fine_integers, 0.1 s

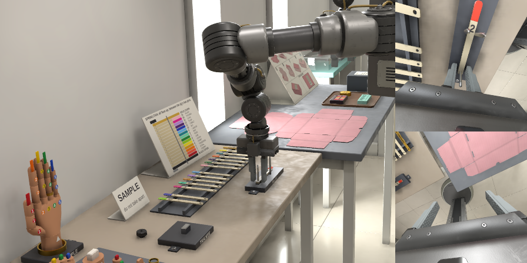R 356 -151 296, 0 0 -100, 0 -100 0, 110. L 395 313 32, 0 0 -100, -97 -23 0, 21. Camera -532 1737 665, 60 -75 -28, -79 -61 -6
35579,-15061,29593,-31401,-1,1,11000,39500,31316,3161,24670,-19419,-65,2126

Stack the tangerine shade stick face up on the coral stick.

35579,-15065,29590,-31401,20,4,11000,39421,31289,4344,24920,-19093,-66,2626
